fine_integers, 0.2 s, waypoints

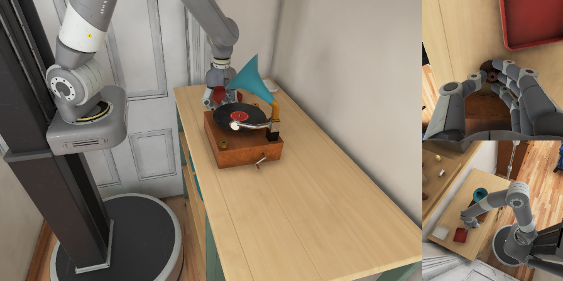R 502 81 30, 0 0 -100, 100 5 0, 20, tips 0 -24 176, 30 8 178, 0 20 179, -30 8 178. Base. Camera 282 -742 550, 17 77 -62, 98 -21 1
50211,8144,3025,21632,22738,27,2019,0,-2374,17584,3034,778,17837,0,1975,17868,-3034,778,17844,0,0,0

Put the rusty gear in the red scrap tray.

50274,8266,5079,21759,22654,-46,253,0,-1374,17284,3034,578,17637,0,1130,17548,-3034,498,17597,-3,0,3
